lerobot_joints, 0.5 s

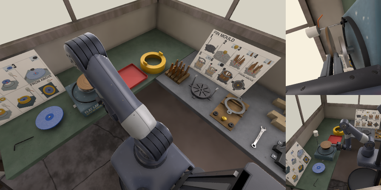R joints -6 57 127 5 -94 90, 518 24 143, 100 0 0, 0 -1 -100, 6. Torso joints 499. Base. Camera -5 107 714, 43 -37 -82, -65 -76 0
{"j1.pos": -5.5, "j2.pos": 57.2, "j3.pos": 127.0, "j4.pos": 5.5, "j5.pos": -94.0, "j6.pos": 90.1, "grip.pos": 5, "t1.pos": 499.3, "forward.pos": 0.0, "left.pos": 0.0, "turn_left.pos": 0.0}

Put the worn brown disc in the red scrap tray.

{"j1.pos": 25.6, "j2.pos": 56.7, "j3.pos": 124.4, "j4.pos": -26.0, "j5.pos": -90.2, "j6.pos": 89.2, "grip.pos": 0, "t1.pos": 499.4, "forward.pos": 0.0, "left.pos": 0.1, "turn_left.pos": 0.0}
